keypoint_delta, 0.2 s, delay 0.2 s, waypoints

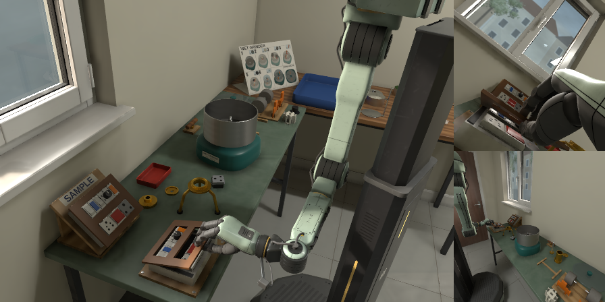R -27 783 748, -73 61 29, -57 -79 22, 3, tips 20 44 148, 31 66 149, 8 67 149, -14 50 69. Base. Camera 1700, 3 53 85, 100 -5 0

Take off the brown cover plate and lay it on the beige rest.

R499498500500498501505505499t502521492i497490496m499490495r500501498
